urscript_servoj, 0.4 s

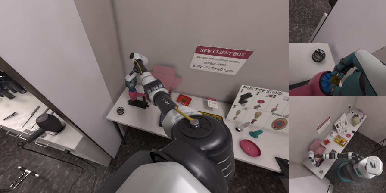R joints 57 30 43 54 -103 -86, 552 -416 204, 0 0 -100, 30 95 0, 16, tips 15 30 124, 24 61 126, 6 61 125, -10 40 66, -21 39 60. Torso joints 455. Base. Head -45 47. Camera 49 -62 738, 48 -48 -73, -71 -71 0
servoj([0.9960, 0.5249, 0.7534, 0.9494, -1.8027, -1.4930])
rq_move(213)
set_thumb([0.015, 0.030, 0.124])
set_index([0.024, 0.061, 0.126])
set_middle([0.006, 0.061, 0.125])
set_ring([-0.010, 0.040, 0.066])
set_little([-0.021, 0.039, 0.060])
set_torso([0.455])
set_base([0.000, 0.000, 0.0000])
set_head([-0.7877, 0.8168])

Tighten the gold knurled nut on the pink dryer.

servoj([0.7427, 0.5926, 1.1575, 1.0409, -1.6402, -1.0198])
rq_move(255)
set_thumb([0.016, 0.048, 0.119])
set_index([0.023, 0.053, 0.123])
set_middle([0.006, 0.054, 0.122])
set_ring([-0.010, 0.040, 0.062])
set_little([-0.020, 0.039, 0.056])
set_base([0.000, 0.000, -0.0001])
set_head([-0.7850, 0.8144])
